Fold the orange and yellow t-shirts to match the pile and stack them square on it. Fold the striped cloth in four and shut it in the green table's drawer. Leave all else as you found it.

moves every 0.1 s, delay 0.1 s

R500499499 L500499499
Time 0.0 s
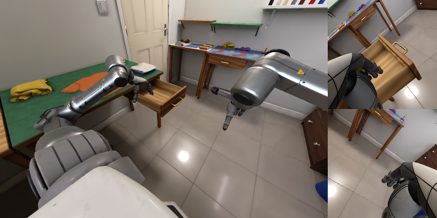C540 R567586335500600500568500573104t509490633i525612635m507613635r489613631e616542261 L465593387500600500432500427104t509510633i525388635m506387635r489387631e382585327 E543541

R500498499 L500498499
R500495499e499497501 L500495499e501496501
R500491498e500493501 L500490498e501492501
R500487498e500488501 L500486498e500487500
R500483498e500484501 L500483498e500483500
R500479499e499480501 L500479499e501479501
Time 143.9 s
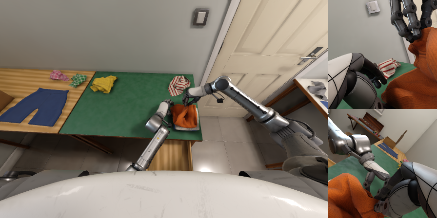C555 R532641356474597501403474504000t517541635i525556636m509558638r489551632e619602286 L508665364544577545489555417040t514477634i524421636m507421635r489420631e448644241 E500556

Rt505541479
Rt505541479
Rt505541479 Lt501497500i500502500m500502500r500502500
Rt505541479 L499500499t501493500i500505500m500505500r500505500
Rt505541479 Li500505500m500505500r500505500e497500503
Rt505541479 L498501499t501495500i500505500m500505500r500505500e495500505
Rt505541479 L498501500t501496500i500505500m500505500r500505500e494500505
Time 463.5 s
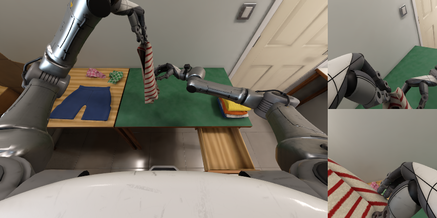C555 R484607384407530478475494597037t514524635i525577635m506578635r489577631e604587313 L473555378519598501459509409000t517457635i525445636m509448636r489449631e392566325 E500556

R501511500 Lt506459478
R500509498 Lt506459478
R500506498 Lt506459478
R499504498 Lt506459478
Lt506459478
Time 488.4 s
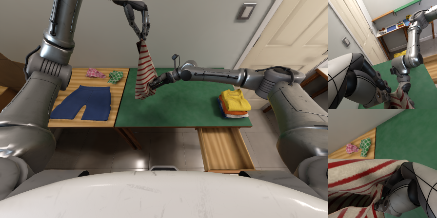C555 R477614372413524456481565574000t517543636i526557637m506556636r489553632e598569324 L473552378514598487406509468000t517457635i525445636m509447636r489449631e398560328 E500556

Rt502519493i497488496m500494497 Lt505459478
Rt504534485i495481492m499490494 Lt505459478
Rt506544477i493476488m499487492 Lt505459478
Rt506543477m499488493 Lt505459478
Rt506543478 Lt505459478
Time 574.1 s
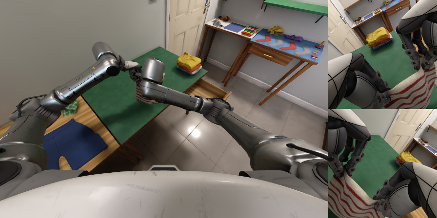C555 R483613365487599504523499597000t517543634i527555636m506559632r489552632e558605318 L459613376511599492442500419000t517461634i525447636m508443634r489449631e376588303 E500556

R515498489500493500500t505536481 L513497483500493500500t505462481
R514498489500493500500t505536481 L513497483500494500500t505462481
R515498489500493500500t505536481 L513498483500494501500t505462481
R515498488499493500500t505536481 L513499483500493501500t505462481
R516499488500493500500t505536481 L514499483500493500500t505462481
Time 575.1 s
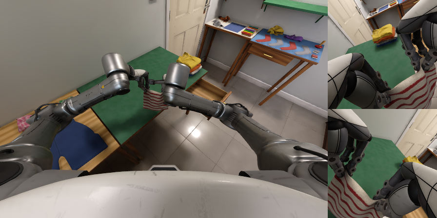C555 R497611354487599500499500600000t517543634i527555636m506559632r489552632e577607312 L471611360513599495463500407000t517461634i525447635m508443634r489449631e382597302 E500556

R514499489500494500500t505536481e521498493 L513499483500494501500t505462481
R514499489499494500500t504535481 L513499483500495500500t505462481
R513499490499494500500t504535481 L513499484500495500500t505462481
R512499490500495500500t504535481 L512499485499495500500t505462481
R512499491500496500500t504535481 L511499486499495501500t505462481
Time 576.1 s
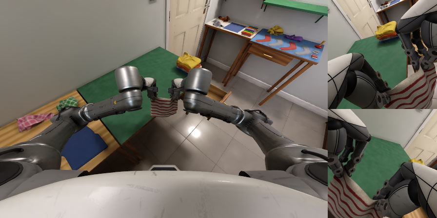C555 R509612345487599498482500598000t517543634i527555636m506559632r489552632e593608305 L482611346513599497479500402000t517461634i525447635m508443634r489449631e394605306 E500556

Rt504535481 Lt505462481
Rt504535481 Lt505462481
Rt504535481 Lt505462481
Rt504535481 Lt505462481
Rt504535481 Lt505462481
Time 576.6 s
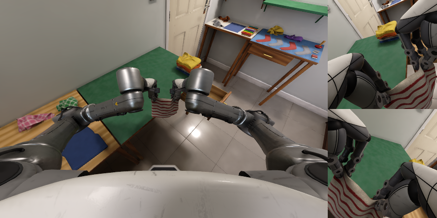C555 R509612345487599498481500598000t517543634i527555636m506559632r489552632e595608304 L483611345513599497481500402000t517461634i525447635m508443634r489449631e396605306 E500556

Rt504535481 L499499498t505462481
R499499498t504535481 Lt505462481
Rt504535481 L499500499t505462481
Rt504535481 Lt505462481
Rt504535481 Lt505462481
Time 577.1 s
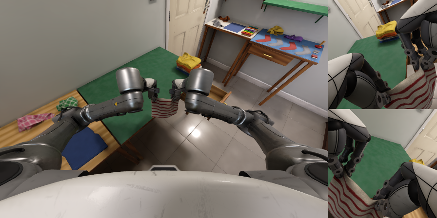C555 R509612345487599498482500598000t517543634i527555636m506559632r489552632e594608304 L482612345513599497481500402000t517461634i525447635m508443634r489449631e395605306 E500556

Rt504535481 Lt505462481
Rt504535481 Lt505462481
Rt504535481 Lt505462481
Rt504535481 Lt505462481
Rt504535481 Lt505462481
Rt504535481 Lt505462481
Rt504535481 Lt505462481 B500499500
Rt504535481 Lt505462481 B500495502
Rt504535481 Lt505462481 B500489506
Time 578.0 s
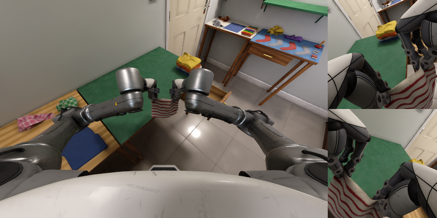C555 R509612345487599498481500598000t517543634i527555636m506559632r489552632e594608304 L483612345513599497481500402000t517461634i525447635m508443634r489449631e395605306 E500556

Rt504535481 Lt505462481 B500483509
Rt504535481 Lt505462481 B500477512
Rt504535481 Lt505462481 B500472515
Rt504535481 Lt505462481 B501466518
Rt504535481 Lt505462481 B501461520
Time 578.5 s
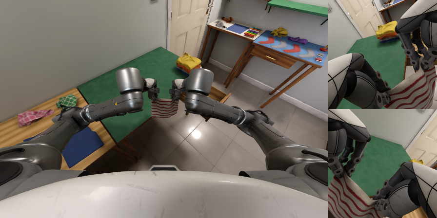C555 R509612345487599498481500598000t517543634i527555636m506559632r489552632e593608303 L483612345513599497481500402000t517461634i525447635m508443634r489449631e395605306 E500556

Rt504535481 Lt505462481 B501456523
Rt504535481 L502499499t505462481 B501452526
Rt504535481 Lt505462481 B502447528
Rt504535481 Lt505462481 B502442530
Rt504535481 Lt505462481 B502438532
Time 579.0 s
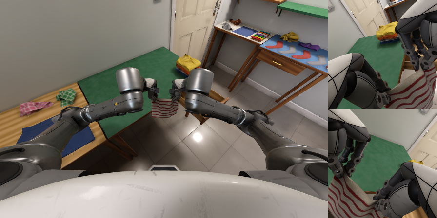C555 R509611345487599498482500598000t517544634i527555636m506559632r489552632e593608303 L483612345513599497481500402000t517461634i525447635m508443634r489449631e394605307 E500556

Rt504535481 Lt505462481 B502435534
Rt504535481 Lt505462481 B502432536
Rt504535481 Lt505462481 B502429538
Rt504535481 Lt505462481 B503427539
Rt504535481 Lt505462481 B503425540
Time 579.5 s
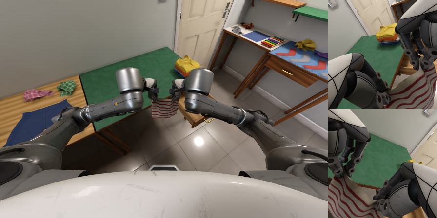C555 R509612345487599498481500598000t517544634i527555636m506559632r489552632e592608303 L483612345513599497481500402000t517461634i525447635m508443634r489449631e393605307 E500556

Rt504535481 Lt505462481 B503423540
Rt504535481 Lt505462481 B503422541
R501499499t504535481 Lt505462481 B503421542
Rt504535481 Lt505462481 B503421542
Rt504535481 Lt505462481 B503421542
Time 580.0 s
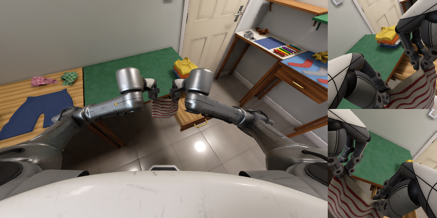C555 R509612345487599498481500598000t517544634i527555636m506559632r489552632e591608303 L483612345513599497481500402000t517461634i525447635m508443634r489449631e393605308 E500556

Rt504535481 Lt505462481 B503421541
Rt504535481 Lt505462481 B503422541
Rt504535481 Lt505462481 B503423540
Rt504535481 Lt505462481 B503425540
Rt504535481 Lt505462481 B502428538
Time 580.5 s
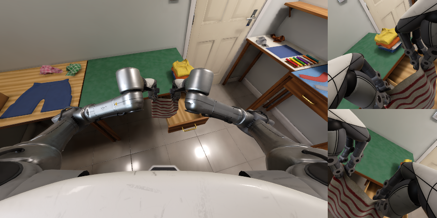C555 R509612345487599498481500598000t517544634i527555636m506559632r489552632e591608303 L483612345513599497481500402000t517461634i525447635m508443634r489449631e393605307 E500556

Rt504535481 Lt505462481 B502430537
Rt504535481 Lt505462481 B502433535
Rt504535481 Lt505462481 B502436534
Rt504535481 Lt505462481 B502440532
Rt504535481 Lt505462481 B502444530
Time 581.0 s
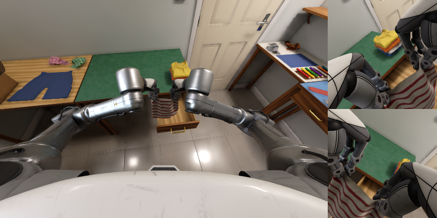C555 R509612345487599498481500598000t517544634i527555636m506559632r489552632e592608303 L482612345513599497481500402000t517461634i525447635m508443634r489449631e393605307 E500556

Rt504535481 Lt505462481 B502449527
Rt504535481 Lt505462481 B501453524
Rt504535481 Lt505462481 B501457522
Rt504535481 Lt505462481 B500463520
Rt504535481 Lt505462481 B500468517
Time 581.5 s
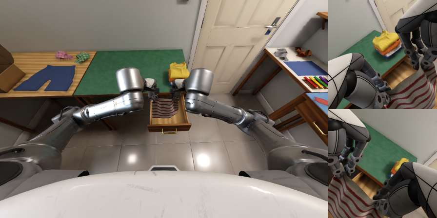C555 R509612345487599498481500598000t517544634i527555636m506559632r489552632e593608303 L482612345513599497481500402000t517461634i525447635m508443634r489449631e394605307 E500556

Rt504535481 Lt505462481 B500474514
Rt504535481 Lt505462481 B501479511
Rt504535481 Lt505462481 B500485508
Rt504535481 Lt505462481 B500490505
Rt504535481 Lt505462481
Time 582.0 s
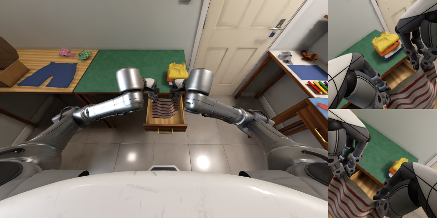C555 R509612345487599498481500598000t517544634i527555636m506559632r489552632e594608304 L482612345513599497481500402000t517461634i525447635m508443634r489449631e395605306 E500556

Rt504535481 Lt505462481
Rt504535481 Lt505462481
Rt504535481 Lt505462481
Rt504535481 Lt505462481
Rt504535481 Lt505462481
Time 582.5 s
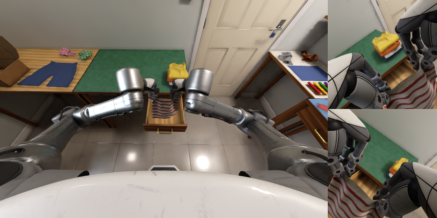C555 R509612345487599498482500598000t517544634i527555636m506559632r489552632e595608304 L483612345513599497481500402000t517461634i525447635m508443634r489449631e396605306 E500556

Rt504535481 Lt505462481
Rt504535481 Lt505462481
Rt504535481 Lt505462481
Rt504535481 Lt505462481
Rt504535481 Lt505462481
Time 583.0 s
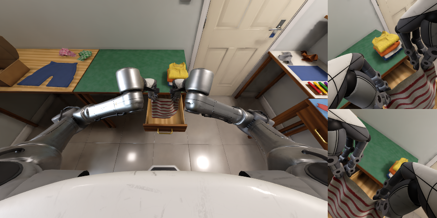C555 R509612345487599498482500598000t517544634i527555636m506559632r489552632e594608304 L483612345513599497481500402000t517461634i525447635m508443634r489449631e396605306 E500556

Rt504535481 Lt505462481
Rt504535481 Lt505462481
Rt504535481 Lt505462481
Rt504535481 Lt505462481
Rt504535481 Lt505462481
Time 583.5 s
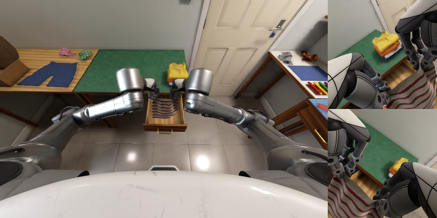C555 R509612345487599498482500598000t517544634i527555636m506559632r489552632e594608304 L483612345513599497481500402000t517461634i525447635m508443634r489449631e395605306 E500556

R500500500t504535481 L500500500t505462481
R500503501t504535481 L500503501t505462481
R500506503500501500500t504535481 L500506503500499500500t505462481
R501508504t504535481 L500508504t505462481
R501509504500501500500t504535481 L500509504500499500500t505462481
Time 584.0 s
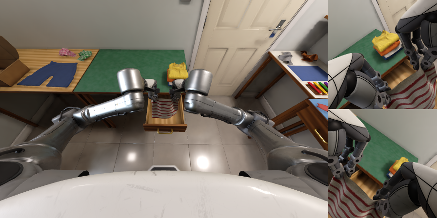C555 R509613346487599498482500598000t517544634i527555636m506559632r489552632e594608304 L483613346513599497481500402000t517461634i525447635m508443634r489449631e395606305 E500556

R501510504500501500500t504535481 L500510504500499500500t505462481
R500511505499501500500t504535481 L500511504500498500500t505462481
R500512505499501500500t504535481 L500512504t505462481
R500513505500501500500t504535481 L500513505500498500500t505462481
R501514505500502500500t504535481 L500513504t505462481
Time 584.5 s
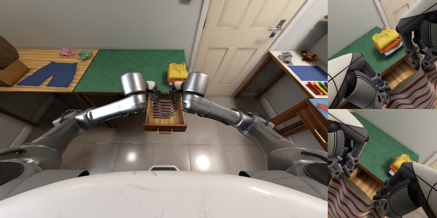C555 R509619349487599496484501599000t517544634i527555636m506559632r489552632e595610301 L483619349513599497483499401000t517461634i525447635m508443634r489449631e395608303 E500556

R500514504t504535481 L500514504499498500500t505462481
R500514504499501500500t504535481 L500515504t505462481
R500515503499501500500t504535481 L500516504499499500500t505462481
R501516504498501500500t504535481 L500516503498500500500t505462481
R500517503498500500500t504535481 L500517503497500500500t505462481
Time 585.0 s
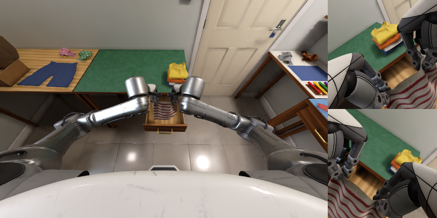C555 R509627351487599495487503599000t517544634i527555636m506559632r489552632e595613299 L483627351513599495486497401000t517461634i525447635m508443634r489449631e396611301 E500556

R500517503497500500500t504535481 L500517503497500500500t505462481
R500517502497500500500t504535481 L500517502497500499500t505462481
R500516502497500501500t504535481 L500515501497500499500t505462481
R500514500496500500500t504535481 L500514501496500500500t505462481e500500500
R501512499494500500500t504535481 L500513500494500500500t505462481
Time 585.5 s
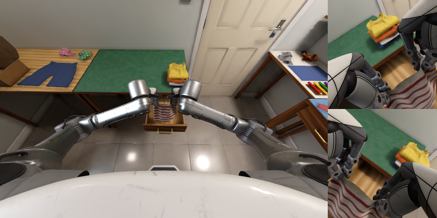C555 R509636353487599489487509599000t517544634i527555636m506559632r489552632e595615296 L483636353513599489485491401000t517461634i525447635m508443634r489449631e396613298 E500556

R501512499492500500500t504535481e500497504 L500512499492499500500t505462481
R500511498492500500500t504535481 L500510497492499500500t505462481
R500510496492500500500t504535481 L500509496492500500500t505462481
R500509495492500500500t504535481 L500509495493500500500t505462481
R500508494493500500500t504535481 L499508494493500500500t505462481
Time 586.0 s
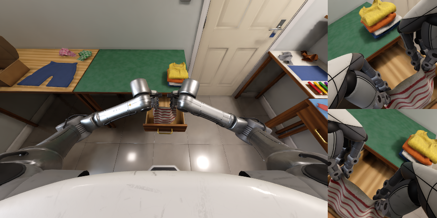C555 R509642351487596476487522597000t517544633i527555636m506559632r489552632e594615297 L483642351513596476486478404000t517461634i525447635m508443634r489449631e397613299 E500556

R500507494493500500500t504535481 L499508494493500500500t505462481
R500507494494500500500t504535482 L500507494494500500500t505462481
R500506494494500500500t504535482 L500506494494500500500t505462481
R500505494495500500500t504535482 L500504494495500500500t505462481
R500503494495500500500t504535482r500499500 L500503494495500500500t505462481
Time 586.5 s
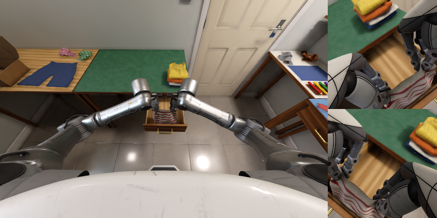C555 R509646348487593465487533593000t518544634i527555636m506560632r489552632e593615297 L483646348513593465486467407000t517461634i525447635m508443634r489449631e398614299 E500556

R500502495t504535481m500496498 L500503495t505462481
R500501497498500500500t504535481 L500501497498500500500t505462481
R500500498t504535481 Lt505462481
Rt504535482 Lt505462481
Rt504535482 Lt505462481
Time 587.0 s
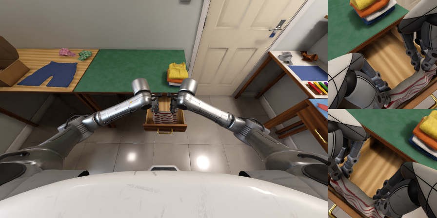C555 R509647347487591461487537592000t518545634i527555636m507560632r489551632e592616297 L483647347513591461486463408000t517461634i525447635m508443634r489449631e398614299 E500556

Rt504535481 Lt505462481
Rt504535481m499495498 Lt505462481
Rt504535481 Lt505462481
Rt504535481 Lt505462481
Rt504535481 Lt505462481
Rt504535481 Lt505462481
Rt504535481 Lt505462481
R500496499t504535481 L500496499t505462481
R500491499t504535481 L500491499t505462481
